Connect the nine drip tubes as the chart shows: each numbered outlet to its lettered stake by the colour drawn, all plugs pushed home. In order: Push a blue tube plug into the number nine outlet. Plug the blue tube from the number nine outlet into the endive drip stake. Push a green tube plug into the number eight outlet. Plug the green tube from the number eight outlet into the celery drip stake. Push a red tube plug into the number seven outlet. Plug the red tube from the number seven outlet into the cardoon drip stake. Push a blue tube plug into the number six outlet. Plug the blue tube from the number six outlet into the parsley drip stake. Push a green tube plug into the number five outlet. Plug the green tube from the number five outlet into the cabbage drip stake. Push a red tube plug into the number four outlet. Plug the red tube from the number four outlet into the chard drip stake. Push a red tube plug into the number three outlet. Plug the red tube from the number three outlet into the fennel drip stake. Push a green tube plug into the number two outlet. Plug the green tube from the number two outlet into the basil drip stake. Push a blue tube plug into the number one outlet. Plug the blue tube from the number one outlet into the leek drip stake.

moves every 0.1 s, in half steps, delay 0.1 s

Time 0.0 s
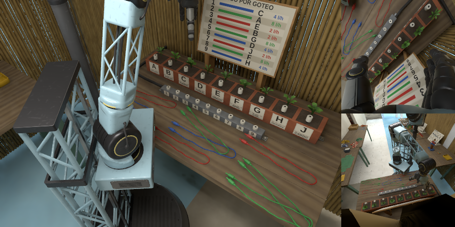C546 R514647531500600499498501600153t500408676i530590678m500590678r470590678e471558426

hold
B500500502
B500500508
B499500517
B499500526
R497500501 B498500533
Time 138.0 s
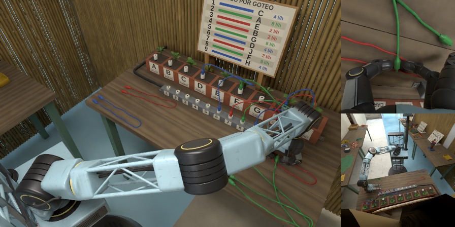C546 R598736405491599505410490543022t500476657i530624657m500521660r470625657e512637338

Rt500500501
hold
Rt500500501
hold
Rt500501501m500498500
R498502499t500504501m500495500
R497502496
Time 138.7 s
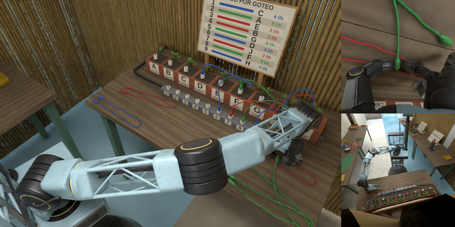C546 R598736405491600505410490543021t500477658i530624657m500521660r470625657e512637338

Rt500504500m500495500
Rt500504500m500495500
Rm500495500
Rt500503500m500495500
Rt500501499m500497498
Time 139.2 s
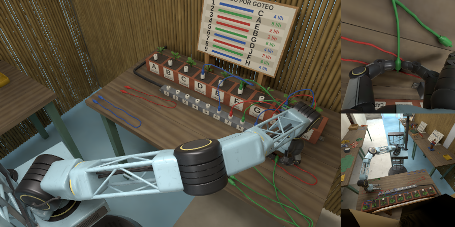C546 R597736405491599505410490543012t500482658i530624657m500516660r470625657e512637338

Rt500505497i500497502m500490495r500497503
Rt500509495i500493506m500484491r500493506
Rt500510494i500492507m500482490r500491508
Ri500492506r500492507
Ri500492506r500492506
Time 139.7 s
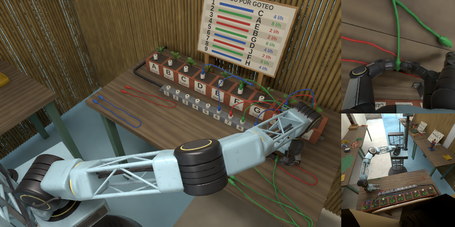C546 R597737404491599505410490543008t500483657i530619662m500514659r470619662e512637338

R500498500i500492506m500484492r500492506
R498486504497496496500i500492505
R495474506492490494500t500510495i500492505r500495503
R489462512484482492500i500496502r500498502
R484462518477474488500i500495503m500484491
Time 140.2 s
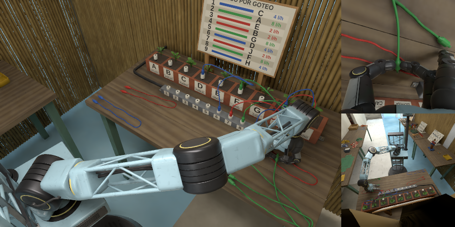C546 R597734405493600502409493541007t500483657i530606671m500513659r470609670e511635338

R478462525470466484500i500495503r500497502
R472464528469462481500
R470468532469460481500
R468470531469460481500
R463472535472460481500e472448540
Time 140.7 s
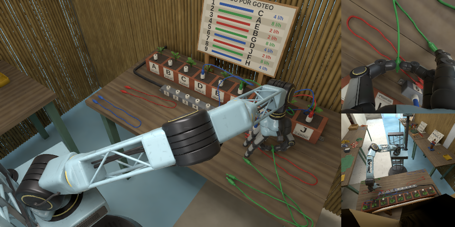C546 R591724411512596477401514507006t500483658i530601674m500513659r470605672e504618352

R463472537472458481500
R459474539474458482500
R456474545474458480500
R450474548474458480500
R445474553474458480500
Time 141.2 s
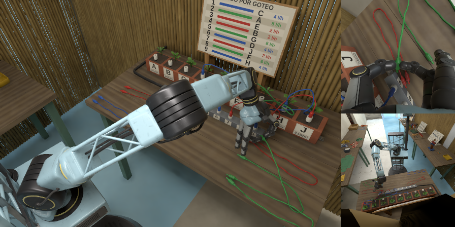C546 R583718420537586465409527470006t500483658i530601674m500513659r470604673e497607359

R441476557476458481500
R435476563476458481500e463462544
R431476567474458480500e466470548
R427480575474458480500
R426482576474460477500
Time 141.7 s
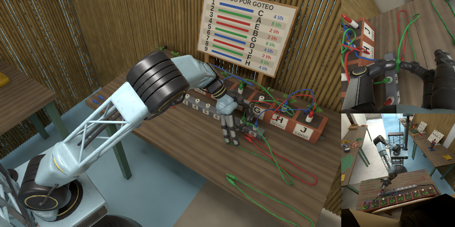C546 R568711435565569468434530432006t500483658i530601674m500513659r470604673e487596371

R426484576474460477500
R430488574475460478500
R434492569475458478500e478496550
R440496563479458475500e483502545
R447500558480458474500e487506543
